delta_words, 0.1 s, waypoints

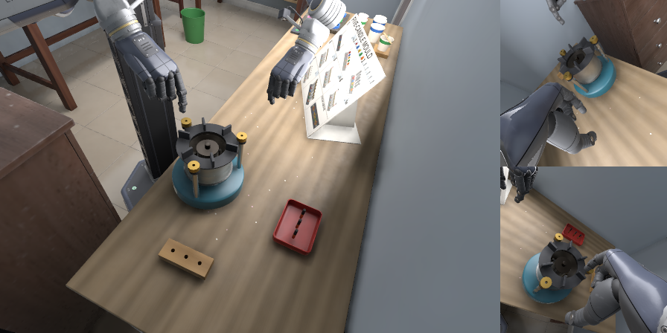R -149 386 494, 0 100 1, 85 0 -52, 54, tips 15 0 125, 15 94 125, 7 43 74, -10 40 66, -21 39 60. L 125 458 636, 0 100 0, 66 0 75, 21, tips 15 -22 125, 15 -72 125, 7 -43 74, -10 -40 66, -21 -39 60. Base. Camera 649, 8 77 63, 100 -10 0

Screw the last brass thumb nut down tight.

R left 14 down 1 near 13 ccw 5 close 1t500500500i500500500m500500500l500500500 L right 0 cw 1 close 1t500500500i500500500m500500500r500500500l499499500 B500500500
